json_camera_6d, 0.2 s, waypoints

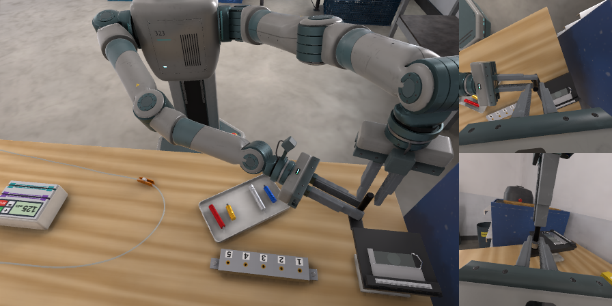R 286 124 583, 85 44 -28, -52 66 -55, 18. L 287 87 536, 5 68 73, 92 25 -30, 23. Camera 635, -3 -65 -76
{"right": {"position": [0.286, 0.124, 0.583], "rotation": [0.060, -0.609, -0.791, -0.517, 0.659, -0.546], "gripper": 0.018}, "left": {"position": [0.287, 0.087, 0.536], "rotation": [0.386, -0.685, 0.618, 0.921, 0.252, -0.296], "gripper": 0.023}}

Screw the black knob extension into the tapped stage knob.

{"right": {"position": [0.286, 0.124, 0.583], "rotation": [0.062, -0.608, -0.791, -0.519, 0.658, -0.546], "gripper": 0.000}, "left": {"position": [0.287, 0.086, 0.536], "rotation": [0.356, -0.692, 0.629, 0.933, 0.229, -0.276], "gripper": 0.012}}
